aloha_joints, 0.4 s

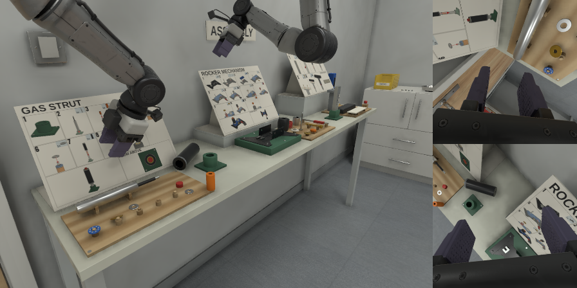R joints -19 -8 6 140 24 -99 129, 304 -165 1168, 37 44 -82, 76 -65 0, 94. L joints 29 59 -110 109 -15 -71 -166, 233 370 960, 48 31 -82, -87 12 -47, 41. Torso joints 680. Base. Camera -330 670 1168, 59 -73 -34, -79 -62 -3
[0.514, 1.024, -1.921, 1.911, -0.255, -1.246, -2.906, 0.44, -0.337, -0.142, 0.103, 2.439, 0.418, -1.736, 2.255, 1.00, 0.680, 0.000, 0.000, 0.000]

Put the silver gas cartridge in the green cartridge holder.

[0.489, 0.962, -1.917, 1.812, -0.261, -1.218, -2.877, 0.44, -0.336, -0.142, 0.103, 2.440, 0.418, -1.737, 2.256, 1.00, 0.680, 0.000, 0.000, 0.000]
